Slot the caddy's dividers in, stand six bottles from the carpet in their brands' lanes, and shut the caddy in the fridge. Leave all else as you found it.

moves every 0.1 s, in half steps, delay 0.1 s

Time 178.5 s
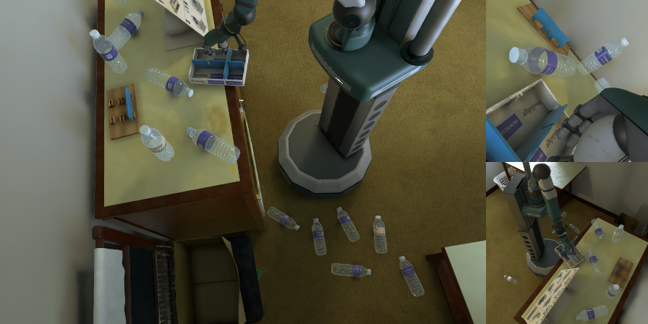C569 R447737452494598517400494501022t516528625i522566625m504566625e513606438

R393486463498490502500
R390490461498490502500
R390494461500490504500
R390496461500490504500
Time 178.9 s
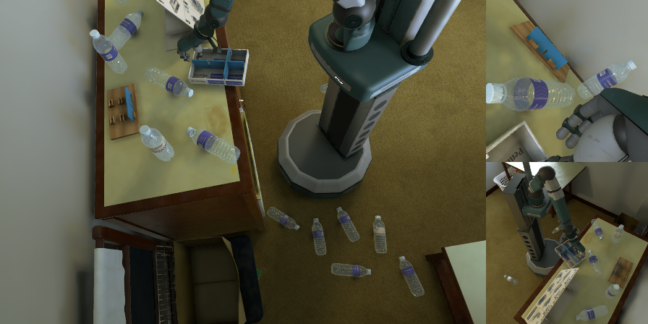C569 R423734444492598516400493494022t516528625i522566625m504566625e504613434

R390496461500492504500
R393496463498494504500
R401494466498494504500
R415494471500494504500
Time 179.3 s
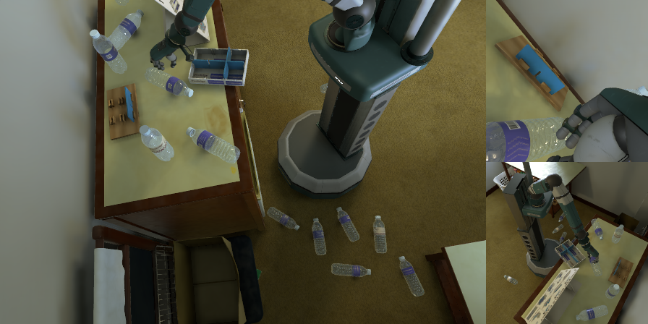C569 R400733436489598515401491488022t516528625i522566625m504566625e495623431

R438496479500496504500
R459496487
R481498494
R496500496500500502500
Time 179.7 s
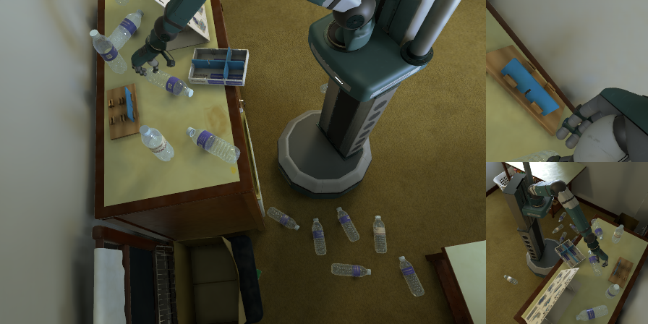C569 R387732432488598514402490485022t516528625i522566625m504566625e491628430

hold
hold
B501500500
B509500500
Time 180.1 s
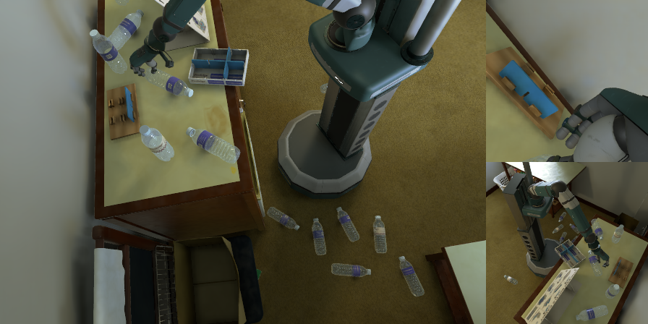C569 R387732432487598514402489485022t516528625i522566625m504566625e491628430

B524500500
R494502499500500500500 B539500500
R492506497 B548500499
B550500499
